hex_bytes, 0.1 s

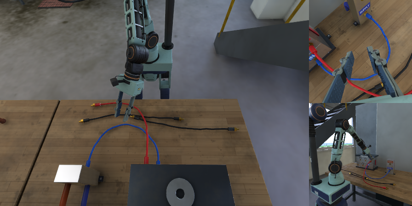R -167 615 321, -32 79 -53, -85 0 53, 36. Base. Camera 865, -2 85 53, 100 3 0

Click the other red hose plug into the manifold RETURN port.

79A91D8487747FF8ABBCE800800800
